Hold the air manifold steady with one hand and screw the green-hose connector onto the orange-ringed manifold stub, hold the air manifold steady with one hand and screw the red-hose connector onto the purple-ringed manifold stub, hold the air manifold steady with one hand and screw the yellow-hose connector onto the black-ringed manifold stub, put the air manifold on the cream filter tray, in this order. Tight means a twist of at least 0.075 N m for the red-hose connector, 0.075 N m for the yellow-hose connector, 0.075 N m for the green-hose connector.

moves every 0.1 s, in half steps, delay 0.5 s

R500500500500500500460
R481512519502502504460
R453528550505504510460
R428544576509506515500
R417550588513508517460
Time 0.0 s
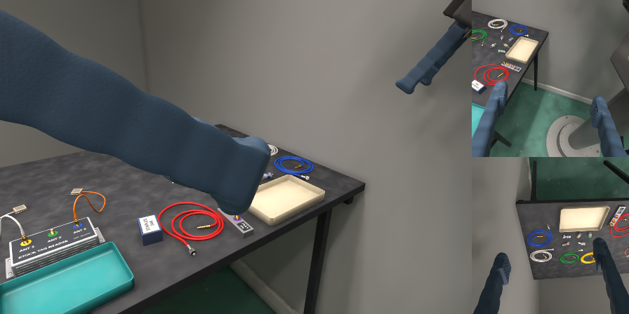C523 R588523401465588534431501427124e531448362 L486515292552557564576503435124e451541194

R413550590515510519460e480524499
R413550592515510519460
R413550592513510519460
R413552592513510519472
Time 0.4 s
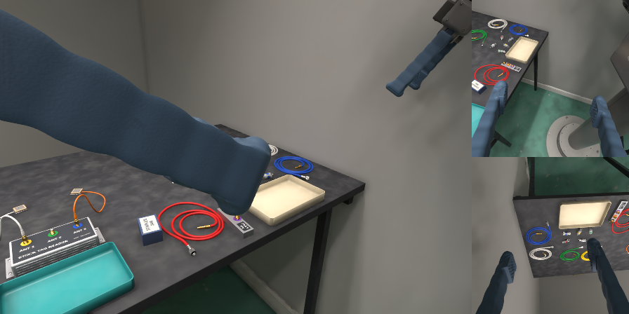C523 R582527408462585536430499429084e530449361 L486515292552557564576503435124e451541194

R413552592515510519500e485536515
R413552592515510519500e483542517
R415552590515510519500e483548519
R415552590513512519500e485550521
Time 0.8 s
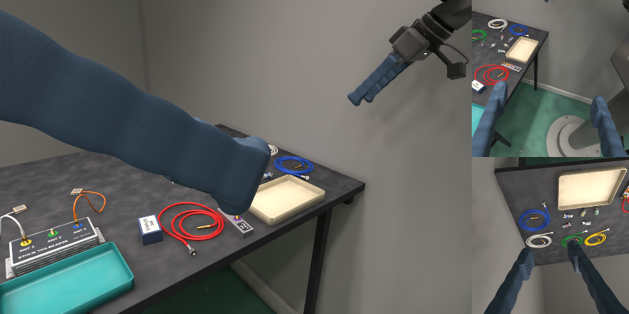C523 R567537424455578544426496432037e527453362 L486515292552557564576503435124e451541194

R419556590515514521500e485556523
R421562590515518521500
R429568584517522521500
R434570579515528519500
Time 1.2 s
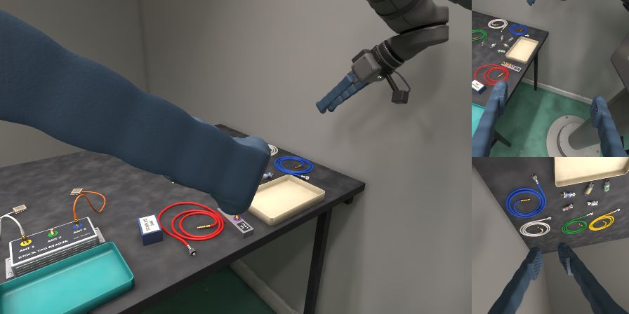C523 R552546440450569552423493436024e524460365 L486515292552557564576503435124e451541194

R438562567511532513500
R439550555508538504500
R438536543502542496500
R438528533497544490500
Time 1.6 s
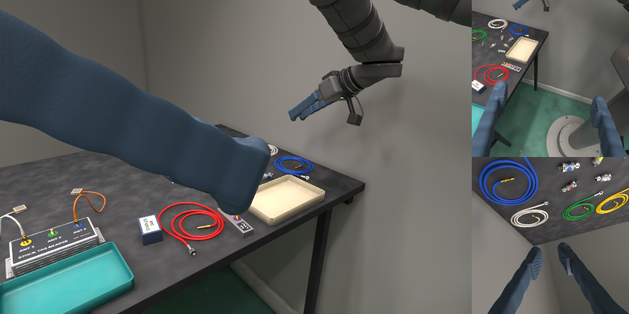C523 R538556455448558562419488443024e522470369 L486515292552557564576503435124e451541194

R438522529495546488500
R441520525495546486500
R439518525495546486500
R439518525493546486500
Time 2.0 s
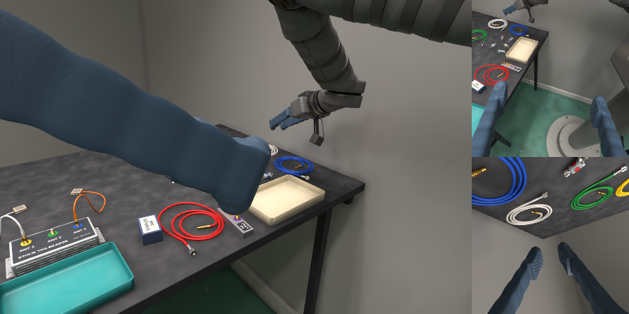C523 R528566466459553575409487460024e514481363 L486515292552557564576503435124e451540194

R441518525493546486500
R441516525493546484500
R441514525495546486500
R441512525495546486500
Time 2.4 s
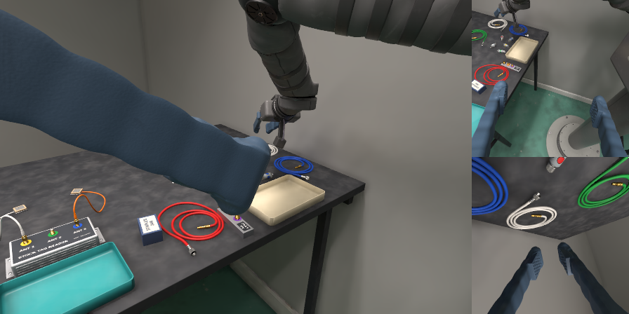C523 R517570471484558580401493485024e508485352 L486515292552557564576503435124e451540194

R455512516495536490500e516556547
R476508507
hold
R498500500500502500500
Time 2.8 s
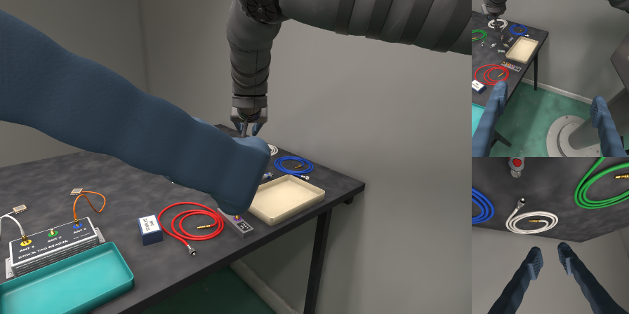C523 R506573475511561578401501513024e510485357 L486515292552557564576503435124e451541194

hold
hold
hold
R502500500e496506494
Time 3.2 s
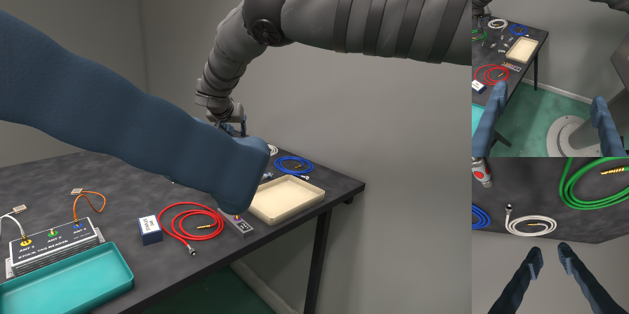C523 R500575477526562574404507528024e512492363 L486515292552557564576503435124e451541194

Re491518483
Re485530477
Re483538473
Re485542473
Re487544473
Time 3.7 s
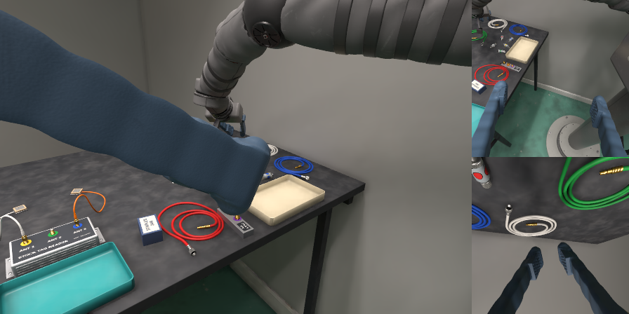C523 R500575477526562574404507529024e512493363 L486515292552556564576503435124e451541194

Re489546475
Re491548478
Re493550480
Re495554480
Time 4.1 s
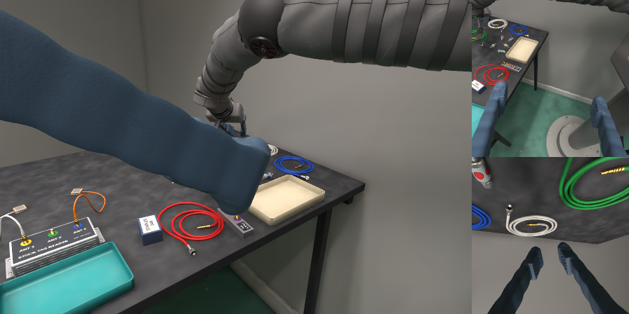C523 R501575477526562574404507529024e510498358 L486515292552557564576503435124e451541194

Re499556482
Re501560484
Re505562486
Re509566490
